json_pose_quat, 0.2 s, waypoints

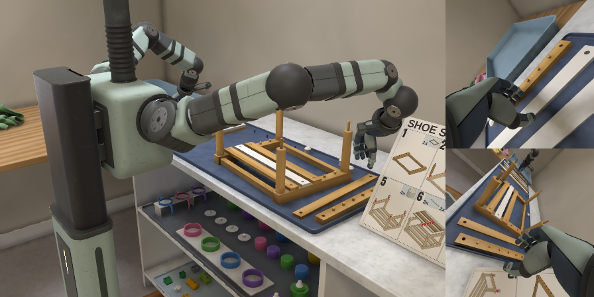R 465 -450 176, 0 1 -100, 44 90 1, 41, tips 12 12 105, 18 66 106, 3 66 105, -11 67 102. L 520 483 57, 5 1 -100, -1 -100 -1, 37, tips 12 -14 104, 18 -64 105, 3 -64 105, -11 -65 102. Base. Camera -428 -1072 634, 55 75 -38, 80 -60 -2
{"right": {"position": [0.465, -0.450, 0.176], "rotation": [0.001, -0.224, -0.975, -0.007], "gripper": 0.041, "thumb": [0.012, 0.012, 0.105], "index": [0.018, 0.066, 0.106], "middle": [0.003, 0.066, 0.105], "ring": [-0.011, 0.067, 0.102]}, "left": {"position": [0.520, 0.483, 0.057], "rotation": [0.004, -1.000, 0.006, -0.024], "gripper": 0.037, "thumb": [0.012, -0.014, 0.104], "index": [0.018, -0.064, 0.105], "middle": [0.003, -0.064, 0.105], "ring": [-0.011, -0.065, 0.102]}, "base": [0.000, 0.000, 0.000]}

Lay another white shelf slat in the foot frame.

{"right": {"position": [0.465, -0.451, 0.176], "index": [0.018, 0.067, 0.106]}, "left": {"rotation": [0.005, -1.000, 0.009, -0.025], "thumb": [0.013, -0.014, 0.104], "ring": [-0.011, -0.064, 0.102]}, "base": [0.000, 0.000, -0.001]}
